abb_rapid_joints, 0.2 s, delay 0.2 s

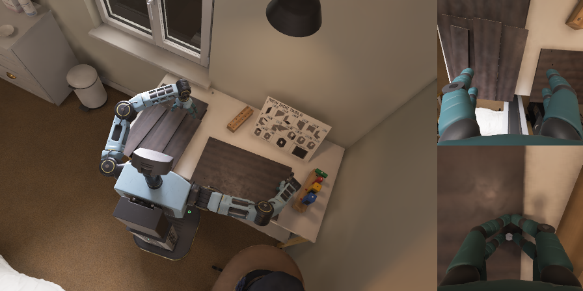R joints 15 94 -46 70 -69 53 -116, 364 -658 773, 18 -1 -98, -6 -100 -1, 0, tips 19 -5 131, 19 8 131, -19 11 131, -19 -15 131. L joints 108 13 -93 66 -75 98 -36, 532 42 1032, 0 0 -100, 0 -100 0, 112, tips 19 66 131, 19 -66 131, -19 -66 131, -19 66 131. Torso joints 632. Base. Camera -237 -288 2448, 41 5 -91, 30 -95 8
T_ROB_R: MoveAbsJ [14.7,94.0,-45.9,69.8,-68.8,53.1,-115.8], vmax, fine, tool0;
T_ROB_R: g_MoveTo 0.0;
T_ROB_R: Set_thumb [18.6,-4.8,130.7];
T_ROB_R: Set_index [18.6,8.4,130.7];
T_ROB_R: Set_middle [-18.6,11.3,130.5];
T_ROB_R: Set_ring [-18.6,-15.3,130.8];
T_ROB_L: MoveAbsJ [107.6,12.6,-92.5,65.6,-74.9,98.3,-36.2], vmax, fine, tool0;
T_ROB_L: g_MoveTo 111.7;
T_ROB_L: Set_thumb [18.6,66.1,131.0];
T_ROB_L: Set_index [18.6,-66.1,131.0];
T_ROB_L: Set_middle [-18.6,-66.1,131.0];
T_ROB_L: Set_ring [-18.6,66.1,131.0];
Set_torso [632.5];
Set_base [0.0,0.0,0.0];

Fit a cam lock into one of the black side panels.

T_ROB_R: MoveAbsJ [14.7,94.0,-46.0,70.0,-69.0,52.8,-115.5], vmax, fine, tool0;
T_ROB_R: g_MoveTo 8.3;
T_ROB_R: Set_thumb [18.6,-13.9,130.7];
T_ROB_R: Set_index [18.6,14.4,130.7];
T_ROB_R: Set_middle [-18.6,13.9,130.1];
T_ROB_R: Set_ring [-18.6,-15.2,130.7];
T_ROB_L: MoveAbsJ [107.6,12.6,-92.5,65.5,-74.9,98.3,-36.3], vmax, fine, tool0;
Set_base [-0.1,0.1,0.0];
